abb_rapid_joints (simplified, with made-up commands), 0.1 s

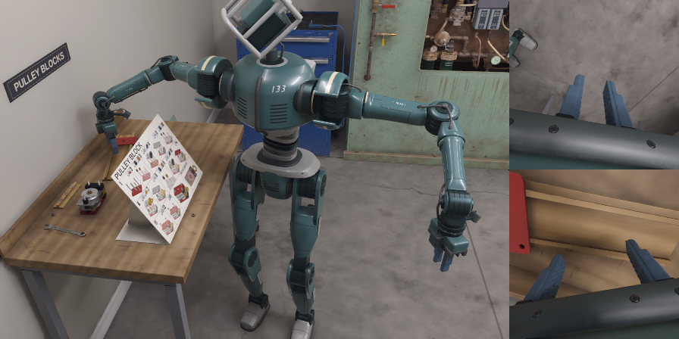R joints 102 123 -115 81 -94 74 -4, 107 -698 77, 0 0 -100, 59 81 0, 80. L joints 93 96 -111 84 -88 72 -66, 309 622 101, 0 0 -100, 80 60 0, 26. Torso joints 494. Base. Camera 1339 565 1042, -75 -37 -56, -42 91 -4
T_ROB_R: MoveAbsJ [101.9,123.5,-115.1,81.3,-94.1,74.2,-3.9], v10, fine, tool0;
T_ROB_R: g_MoveTo 80.4;
T_ROB_L: MoveAbsJ [92.5,96.3,-110.6,83.8,-88.3,71.8,-65.8], v10, fine, tool0;
T_ROB_L: g_MoveTo 26.3;
Set_torso [493.9];
Set_base [0.0,0.0,0.0];

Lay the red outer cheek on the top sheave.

T_ROB_R: MoveAbsJ [103.0,126.3,-116.0,75.1,-93.4,73.3,-3.8], v300, fine, tool0;
T_ROB_L: MoveAbsJ [92.3,96.1,-111.0,83.6,-88.2,71.3,-65.8], v20, fine, tool0;
Set_torso [496.3];
